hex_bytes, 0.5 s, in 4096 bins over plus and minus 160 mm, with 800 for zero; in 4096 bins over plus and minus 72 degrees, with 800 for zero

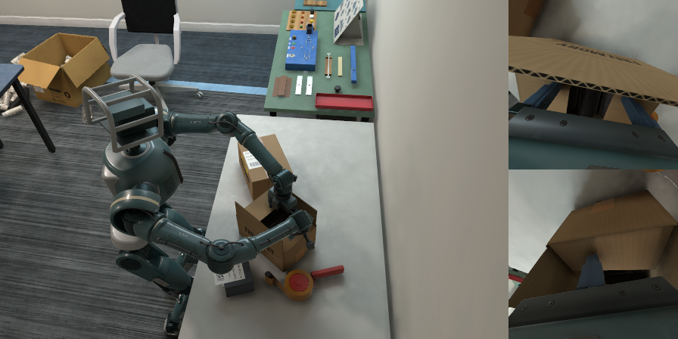R 108 1336 917, -2 89 45, -76 28 -58, 0. L 61 1339 997, 0 100 1, 69 1 -72, 110. Base. Camera 1496, -3 73 68, 100 4 0

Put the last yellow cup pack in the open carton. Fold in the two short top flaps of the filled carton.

79779B583818806825D35803803836800800800000800800800
